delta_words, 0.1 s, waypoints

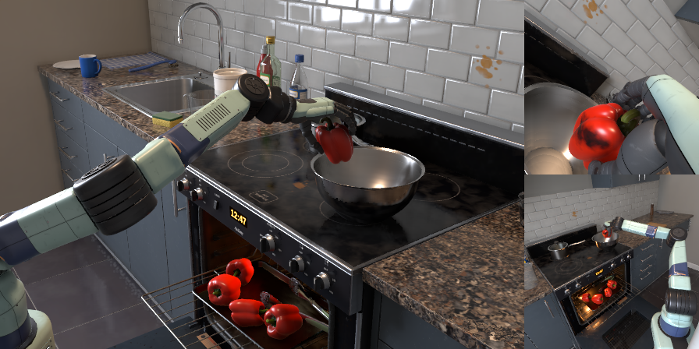R 155 425 1223, 51 85 15, 79 -53 30, 62, tips 15 9 124, 21 85 125, 5 88 125, -12 82 122, -27 84 109. Camera 1151, 0 39 92, 100 1 0

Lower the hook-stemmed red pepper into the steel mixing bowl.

R right 32 down 37 away 7 tipaway 0 close 15t501517498i500491500m500494499r500500500
